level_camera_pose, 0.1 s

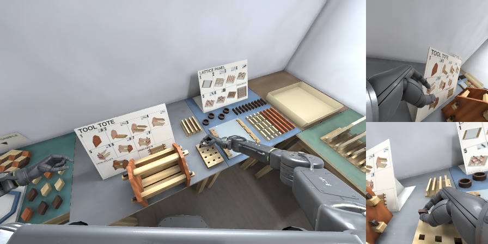R 112 685 386, -81 53 -25, -28 3 96, 0, tips 13 31 104, 14 46 105, 5 37 54, -8 33 49, -17 32 45. L -477 538 211, 94 32 6, 9 -9 -99, 8, tips 12 -25 105, 13 -53 105, 5 -36 62, -8 -33 56, -18 -33 50. Base. Camera 738, 0 78 63, 100 0 0
R528671347419553475472503596000t500500500i500500500m500500500r500500500l500500500 L381634303594532506509491401008t500500500i500500500m500500500r500500500l500500500 B500500500

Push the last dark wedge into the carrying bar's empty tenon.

R528665346419553474472504596001t501510497i501490496l501500500 L381634303594532506509491401007t500500499r500500499
